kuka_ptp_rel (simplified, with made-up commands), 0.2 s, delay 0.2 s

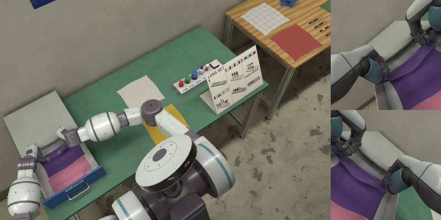R joints 98 1 -87 78 32 -75 73, 795 272 120, 12 0 -99, 98 16 11, 0, tips 22 51 152, 30 69 155, 6 68 154. L joints 73 67 -55 95 59 -46 21, 794 456 120, 12 0 -99, -98 15 -12, 0, tips 22 -52 151, 30 -70 155, 6 -66 152. Torso joints 474. Base. Camera -260 201 1742, 46 -27 -85, -57 -82 -5

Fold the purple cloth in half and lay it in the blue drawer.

R: PTP_REL {A1 -0.92, A2 0.43, A3 -0.47, A4 0.99, A5 -1.37, A6 0.23, A7 0.73}
L: PTP_REL {A1 -1.66, A2 0.56, A3 0.17, A4 1.13, A5 -2.23, A6 0.98, A7 2.88}
L: GRIP(0.5)
